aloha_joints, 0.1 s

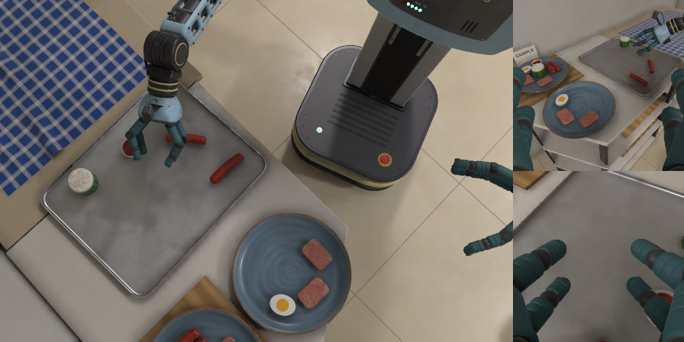R joints -8 43 15 106 59 -50 74, 547 -403 102, 79 19 -58, 23 -97 -1, 50, tips 19 -33 131, 19 34 131, -19 33 131, -19 -33 131. L joints 12 39 12 132 -86 71 -116, 445 153 338, 47 -85 -25, -88 -47 -5, 112, tips 19 66 131, 19 -66 131, -19 -66 131, -19 66 131. Torso joints 635. Base. Camera 697 -100 1104, -20 -9 -97, -43 90 0
[0.212, 0.681, 0.213, 2.296, -1.506, 1.232, -2.033, 1.00, 0.019, 0.066, 0.131, 0.019, -0.066, 0.131, -0.019, -0.066, 0.131, -0.019, 0.066, 0.131, -0.138, 0.757, 0.255, 1.853, 1.030, -0.880, 1.299, 0.45, 0.019, -0.033, 0.131, 0.019, 0.034, 0.131, -0.019, 0.033, 0.131, -0.019, -0.033, 0.131, 0.635, 0.000, 0.000, 0.000]

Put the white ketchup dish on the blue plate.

[0.212, 0.682, 0.213, 2.296, -1.507, 1.231, -2.032, 1.00, 0.019, 0.066, 0.131, 0.019, -0.066, 0.131, -0.019, -0.066, 0.131, -0.019, 0.066, 0.131, -0.169, 0.764, 0.353, 1.774, 1.023, -0.858, 1.300, 0.45, 0.019, -0.033, 0.131, 0.019, 0.034, 0.131, -0.019, 0.033, 0.131, -0.019, -0.033, 0.131, 0.635, 0.000, 0.000, 0.000]
